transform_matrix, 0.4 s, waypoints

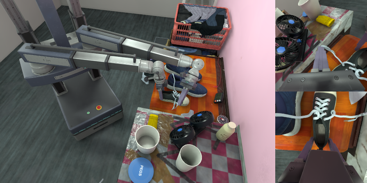R 569 412 32, 15 14 -98, 69 -72 0, 51. L 713 414 114, 34 -69 -63, -93 -14 -35, 0. Camera 1034 -57 912, -52 31 -80, 53 85 -1
right matrix: 0.709 0.689 0.148 0.569 0.674 -0.725 0.143 0.412 0.206 -0.001 -0.979 0.032; gripper: 0.051
left matrix: -0.155 -0.926 0.344 0.713 -0.706 -0.139 -0.694 0.414 0.691 -0.351 -0.633 0.114; gripper: 0.000

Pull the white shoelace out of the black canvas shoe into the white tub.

right matrix: 0.710 0.689 0.147 0.569 0.674 -0.725 0.143 0.413 0.205 -0.003 -0.979 0.032; gripper: 0.041
left matrix: -0.157 -0.925 0.345 0.713 -0.707 -0.138 -0.694 0.414 0.690 -0.353 -0.632 0.114
